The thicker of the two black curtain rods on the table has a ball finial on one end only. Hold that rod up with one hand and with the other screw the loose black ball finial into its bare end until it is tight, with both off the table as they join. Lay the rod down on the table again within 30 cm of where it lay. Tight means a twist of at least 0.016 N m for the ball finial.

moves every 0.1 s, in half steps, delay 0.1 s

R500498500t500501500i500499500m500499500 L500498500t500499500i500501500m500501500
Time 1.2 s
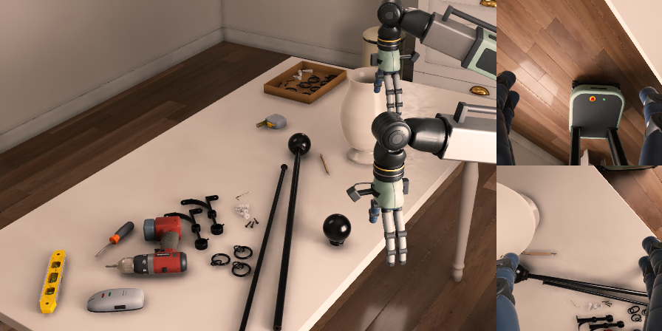C529 R586710704500600500517500402126t500425646i512574647m488574647e608658698 L564721560500600500483500599126t500575645i512426647m488426647e588666565

R498500499500504500500t500512500i500488500m500488500 L500500508500498500500t500488500i500512500m500512500
R491504496500508500500 L497504521500496500500
R482512494499518502500t500511499i500489499m500489499 L493512545500490500500t500489500i500511500m500511500
R469520491497528503500t500507499i500490499m500490499 L487520571500482500500t500493499i500504499m500504499
R460528488497538505500t500506500i500489500m500489500 L483528597500476500500t500494500i500504500m500504500
R451532486495544505500t500506500i500488500m500488500 L481532614500472500500t500499500i500500499m500500499
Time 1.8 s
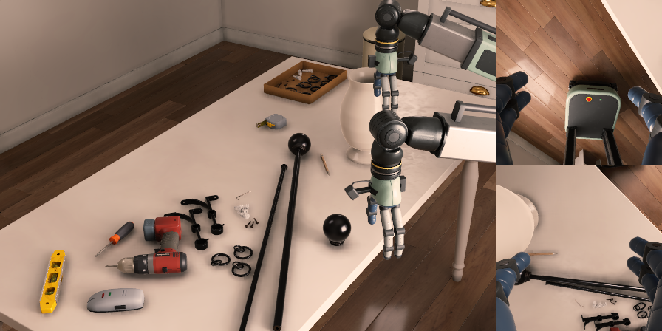C529 R583712703499600499510500400103t500439645i512559647m488559647e606660698 L563723565500600500478500598105t500561646i512439647m488439647e587667569

R448534482495546505500t500506500i500488500m500488500 L481534622500472500500t500496502i500508501m500508501
R446536483495548505500t500507500i500488500m500488500 L481534627500470500500t500499500i500503500m500503500
R446536483495548505500t500508500i500488500m500488500 L481536629500470500500t500492501i500508501m500508501
R446536483496550507500t500509500i500488500m500488500 L479536629500470500500t500481500i500515501m500515501
R446536483496550507500t500509500i500488500m500488500 L479536629502470501500t500498500i500503500m500503500
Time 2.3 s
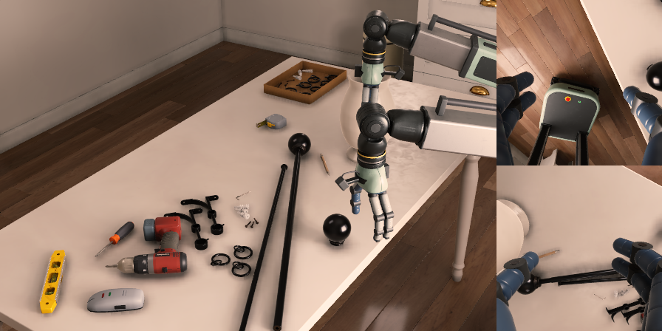C529 R573719700496600497479496402076t500448646i512542647m488542647e599665697 L559729589500600499460501592094t500556646i512445647m488445647e583673589

R446536481496550507500t500509500i500488500m500488500 L479534629502470501500t500506498i500495499m500495499
R446536481495550505500t500509500i500494500m500494500 L481536629502470501500i500490499m500490499
R446534483495550505500t500511500i500495500m500495500 L479536629500470500500t500507499
R446536483497550505500t500512500i500496500m500496500 L480534625500470500500
R446534483498548507500t500512500 L481534620500472500500
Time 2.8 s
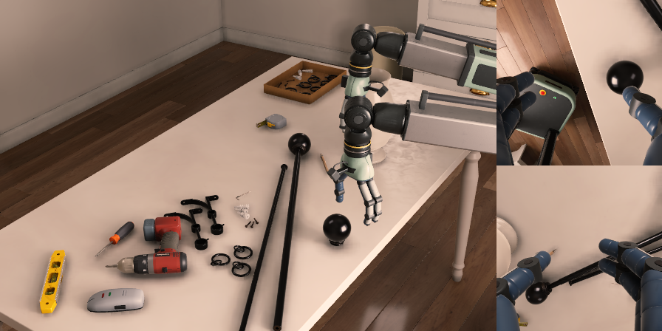C529 R562726697491600497448492415049t500462646i512528647m488528647e592671694 L555737614500600500442500582095t500557645i512444647m488444647e579679610

R448536480498548507500t500507498i500492498m500492498 L485528603500476500500
R448536482496548507500t500504500i500499500m500499500 L489522579500482502500
R448536482496550507500t500509498i500494499m500494499 L492512551502488501500
R446536481496550507500t500501501i500503501m500503501
R446534481495550505500 L499502511
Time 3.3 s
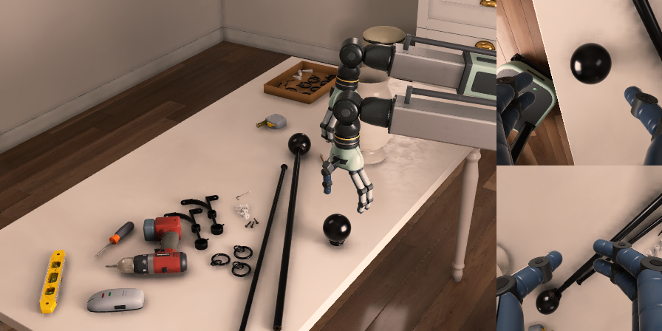C529 R552734694486599498423488437031t500474645i512523646m488523646e584677691 L551742633500600499430500572097t500558646i512444647m488444647e576683627

R446536481495550505500 L500500502500498500500
R446536483495550505500
R446536481496550507500
R446536481496548507500
R446534481496548507500
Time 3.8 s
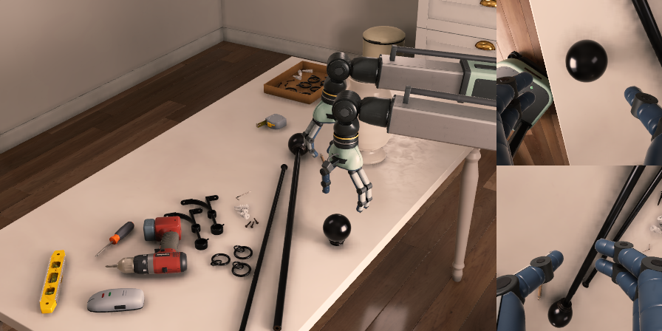C529 R540742690482598501406483470033t500474646i512525647m488525647e574685686 L551743634500600500429500570097t500558646i512444647m488444647e575684628

R448534482496548507500
R450534482495546505500
R457528484497540505500
R468520489499530502500
R480512493499520502500
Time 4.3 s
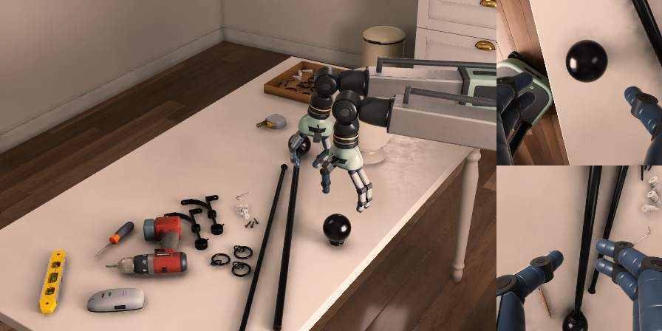C529 R530748687480598504402480498033t500474646i512525647m488525647e568689683 L551743634500600500429500570097t500558646i512444647m488444647e575684628

hold
hold
hold
hold
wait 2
L502496500
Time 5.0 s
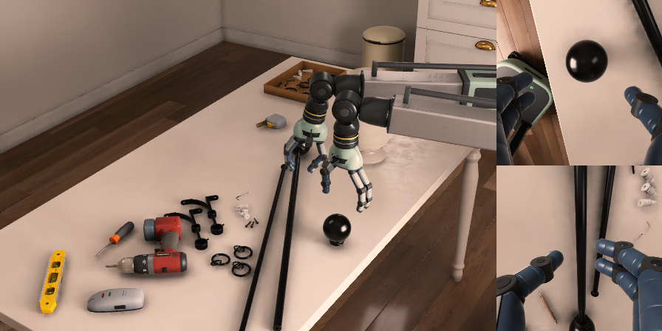C529 R528750686479598505403479507033t500474646i512525647m488525647e566691682 L551743634500600500429500570097t500558646i512444647m488444647e575684628

R502496500
hold
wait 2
R498508500500502500500 L496508499t500497500i500501500m500501500
R494522501 L491522498500500502500t500493500i500503500m500503500
R486544503500504500500 L485544498501500504500t500497500i500502500m500502500
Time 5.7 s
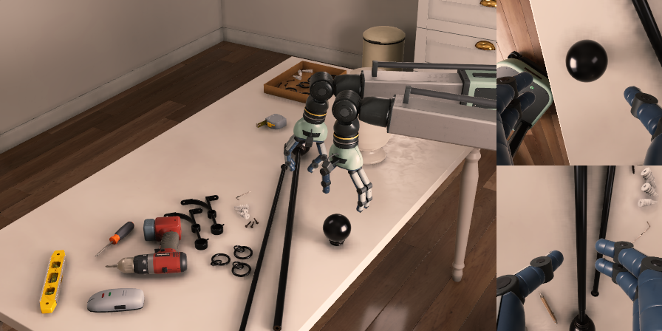C529 R527751686479598505403479507033t500474646i512525647m488525647e565692682 L551744634500600500429500570094t500556646i512444647m488444647e575685628

R483560504500504500500 L481562499t500495500i500503500m500503500
R481568505500504500500 L483570498501500504500t500491501i500507501m500507501
R483568504 L487572499t500487500i500509501m500509501
R484566504500502502500 L492568500t500504500i500499500m500499500
R488560503 L496564501
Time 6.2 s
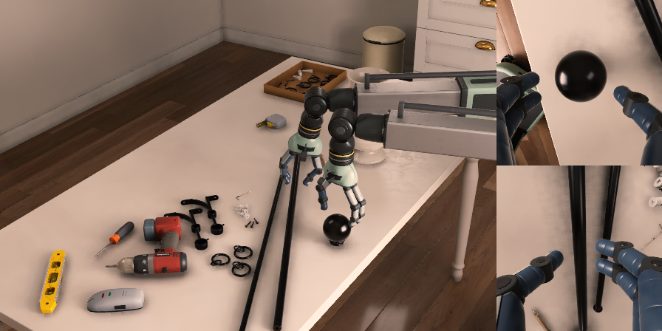C529 R524762687479598505403479509033t500474646i512525647m488525647e562700682 L548755634498600500429498570076t500544646i512452647m488452647e573693628

R490548502 L498552500
R494534501 L500540500
R496520501
hold
R500502500
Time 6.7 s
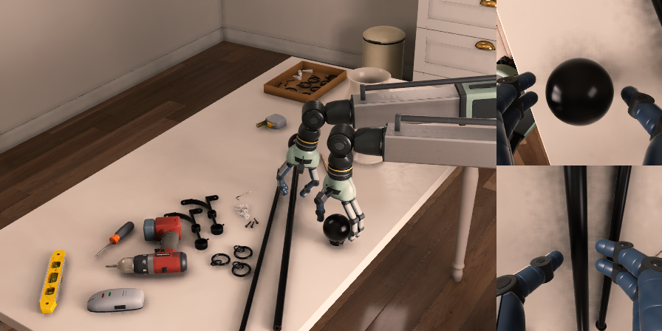C529 R522770688479598505403478510033t500474646i512525647m488525647e561708683 L547764634498600500429498570091t500555646i512447647m488447647e573702628

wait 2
R500500500t500501500 L500500500t500496500i500504500m500504500
R500504502t500506498i500496499m500496499 Lt500492500
Rt500505500i500495500m500495500 L500500502t500495500
Rt500505500 Lt500490500i500512500m500512500
R500498500t500503501i500496501m500496501
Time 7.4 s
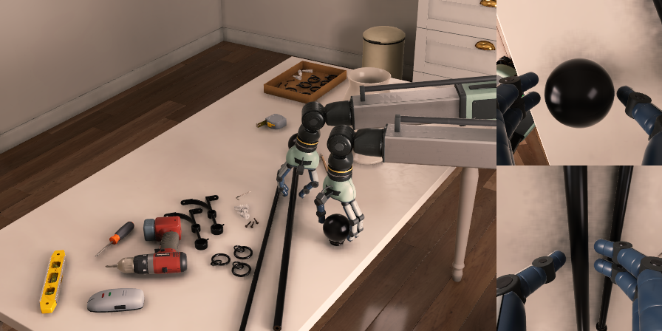C529 R522771688479598505403478510026t500479645i512522646m488522646e560710683 L547765634498600500429498570081t500549646i512450647m488450647e573703628

Rt500504500i500495500m500495500 Li500512500m500512500
Rt500505500i500495500m500495500 Lt500495500i500505500m500505500
Rt500505500i500494500m500494500 Lt500499500i500505500m500505500
Rt500505500i500495500m500495500 Lt500485498i500513498m500513498
Rt500507497i500494498m500494498 Lt500473494i500523496m500522496
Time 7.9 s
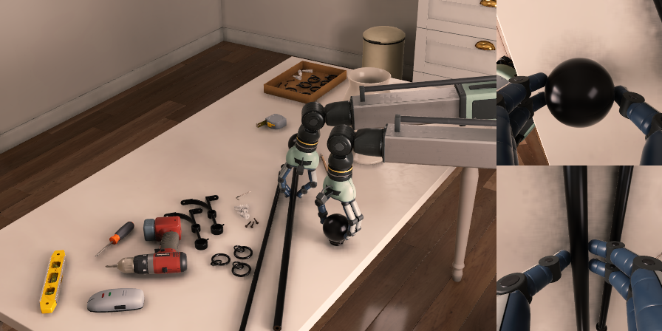C529 R522771688478598505403478510016t500483646i512517647m488517647e560710683 L547765635498600500429498570067t500544646i512459647m488460647e573703628

Rt500518492i500486494m500486494 Lt500470493i500523495m500523495
Rt500527484i500478489m500478489 Lt500467491i500528494m500527494
Rt500529483i500478489m500478489 Lm500528494
Rt500529483i500477489m500477489
R500492500t500528484 L500494498
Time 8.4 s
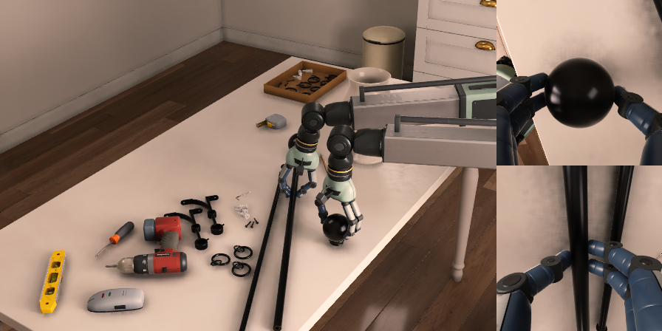C529 R522772688479598505403478510012t500485645i512515646m488515646e560710683 L547765635498600500429498570064t500542645i512461647m488461646e573703628

R500488500 L500488500
R500476500 L502478500
R502462500 L502468500
R501448498 L504454499
R503440497 L501442498
R503440497 L501432498
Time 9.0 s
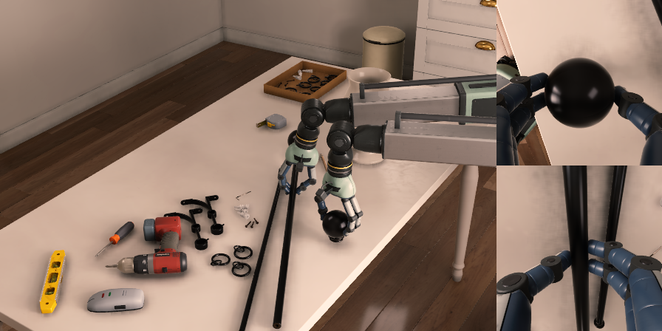C529 R522768688479598505403478510012t500485645i512515646m488515646e560707683 L547761635498600500429498570064t500542645i512461647m488461647e573700628

R502448500 L501432498
R502464500 L502442500
L502454500
R502488500 L502472500
hold
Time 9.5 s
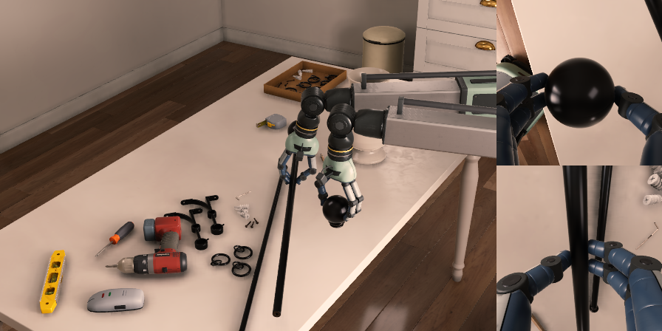C529 R522761688479598505403478510012t500485645i512515646m488515646e560700683 L547750635498600500429498570064t500542645i512461647m488461647e573690628

hold
L502494500
hold
hold
hold
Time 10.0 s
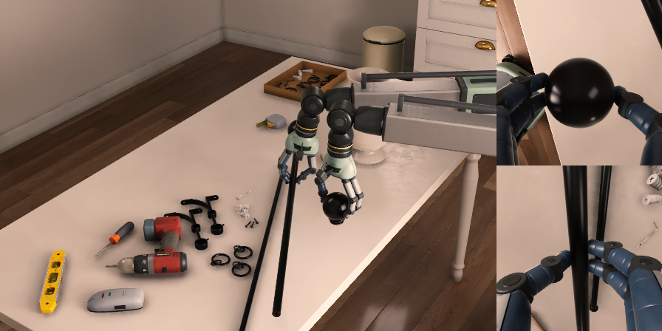C529 R522760688479598505403478510012t500485645i512515646m488515646e560700683 L547749635498600500429498570064t500542645i512461647m488461647e573689628

L503486495504498501500
R503490503500498500500 L504474491509494502500
R505490505 L506454482517490504500
R506488509498496500500 L508436475524486506500
R507488511498494500500 L510416466533482508500
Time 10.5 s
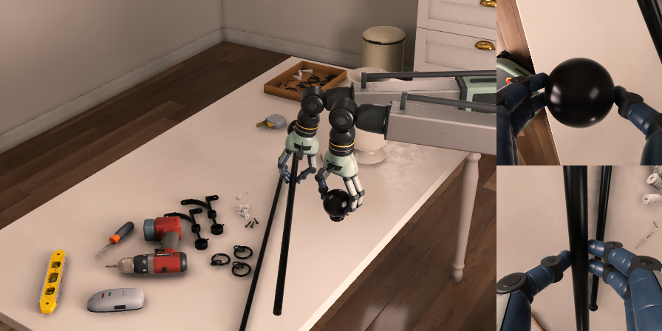C529 R522760689479598505403478509012t500485645i512515646m488515646e561700684 L547744633496600507426492567064t500542645i512461647m488461647e574685623

R508486515498492500500 L513402462539478509500
R508484516498490499500 L513396455543476508500
R509484518498490499500 L515394453545476507500
R508482523496488499500 L515404447547476505500
R509482527496488501500 L518420440546476503500
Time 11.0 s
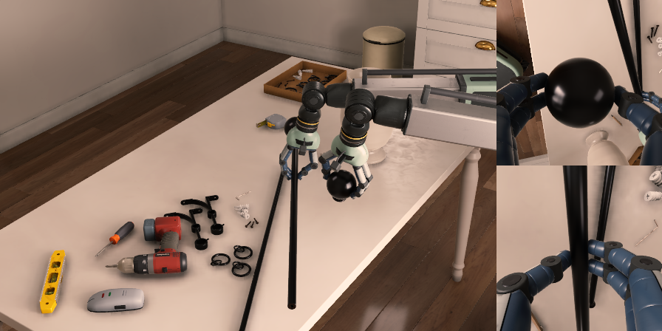C529 R523759692479598503402479504012t500485645i512515646m488515646e561699687 L549727626489595531419473552064t500542645i512461647m488461647e580674607

R512482530496486501500 L520444431545474499500
R512480530496484501500 L524466424545474497500
R512480532496484499500 L526486415544474493500
R513480534494484500500 L528500408543472491500
R513480534494482500500 L528510406543472489500
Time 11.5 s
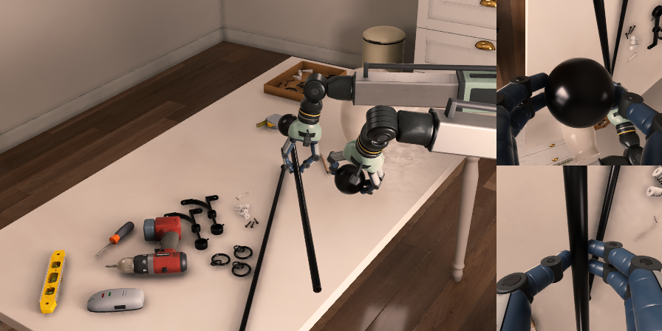C529 R525756697479598498402479495012t500485645i512515646m488515646e563697694 L553718613482582555411462527064t500542645i512461647m488461647e588672584

R512480532494482500500 L529514404545474489500
R512478532496484501500 L529514404544476487500
R511480528496486501500 L529516404544476487500
R511482528496486501500 L529516402544478485500
R508482525496488499500 L531516401546480484500
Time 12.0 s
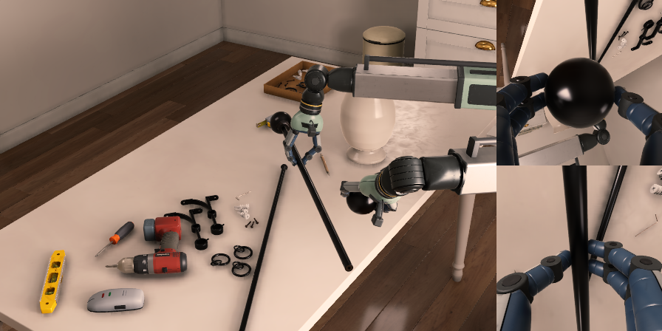C529 R527754704480598491404478484012t500485645i512515646m488515646e564695704 L558721593476562575406467497064t500542645i512461647m488461647e597686555

R508484523498490499500 L530516399547482484500
R507484521498492499500 L530516398547484484500
R508486516498492500500 L531518395548486486500
R507488513498492500500 L531520395548488486500
R504490509 L531522395548490488500
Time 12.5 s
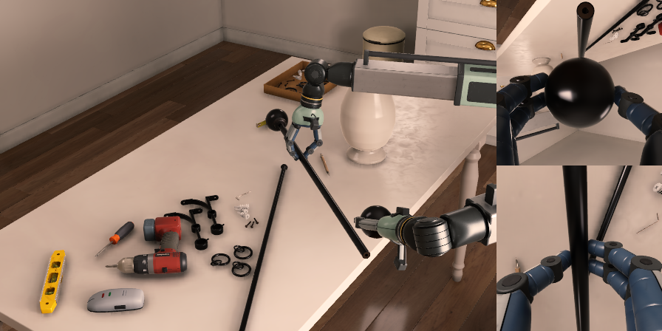C529 R528752708481597488405478478012t500485645i512515646m488515646e565693709 L564725574473538588404482478064t500542645i512461647m488461647e603700531

R504490507 L530526399548492488500
R503492505500498500500 L527538413544494487500
R503492503 L524550430540496488500
L514562459531498486500
L506566484524498488500
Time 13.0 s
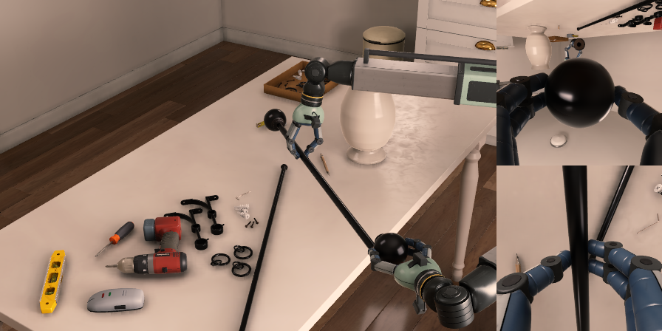C529 R529752709481597488405479476012t500485645i512515646m488515646e565693710 L568731559471516594404496471064t500542645i512461647m488461647e607716516

L501558506514498488500
L498546517
L497528521
L498514517
L499502511
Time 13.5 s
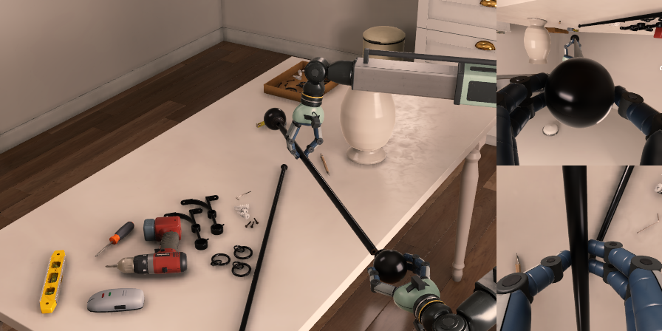C529 R529752709481597488405479476012t500485645i512515646m488515646e565693710 L568741560471509595405504470064t500542645i512461647m488461647e606729515

hold
hold
hold
hold
L499498504
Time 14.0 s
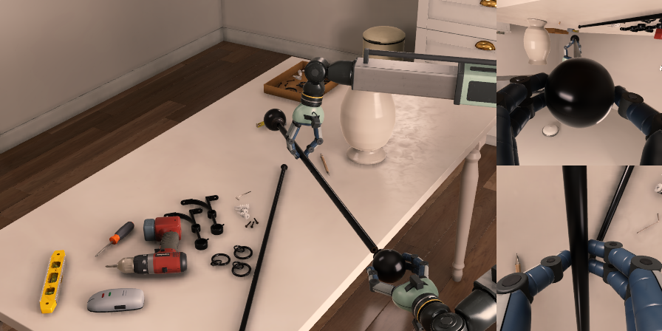C529 R529752709481597488405479476012t500485645i512515646m488515646e565693710 L568742561471510595405504470064t500542645i512461647m488461647e606729516

L498500509502500500500
L493502514502502500500
L490504517
L490504517
L491504515
